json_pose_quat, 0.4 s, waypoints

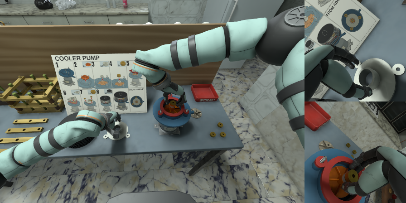R 462 -99 177, 0 0 -100, -13 -99 0, 27, tips 13 19 104, 20 60 105, 6 59 105. L 442 151 47, 0 0 -100, -99 17 0, 51, tips 13 -8 105, 20 -71 105, 5 -71 105. Base. Head -2 41. Camera 151 -2 551, 65 -3 -76, -4 -100 1
{"right": {"position": [0.462, -0.099, 0.177], "rotation": [0.002, -0.998, 0.065, -0.001], "gripper": 0.027, "thumb": [0.013, 0.019, 0.104], "index": [0.020, 0.060, 0.105], "middle": [0.006, 0.059, 0.105]}, "left": {"position": [0.442, 0.151, 0.047], "rotation": [0.001, 0.644, -0.765, -0.001], "gripper": 0.051, "thumb": [0.013, -0.008, 0.105], "index": [0.020, -0.071, 0.105], "middle": [0.005, -0.071, 0.105]}, "base": [0.000, 0.000, 0.000], "head": [-0.041, 0.717]}

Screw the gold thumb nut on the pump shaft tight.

{"right": {"position": [0.461, -0.099, 0.178], "rotation": [0.000, -0.986, -0.169, -0.004], "gripper": 0.017, "thumb": [0.013, 0.024, 0.104], "index": [0.020, 0.055, 0.105], "middle": [0.006, 0.056, 0.105]}, "left": {"rotation": [0.000, 0.644, -0.765, -0.001], "thumb": [0.012, -0.007, 0.105]}}
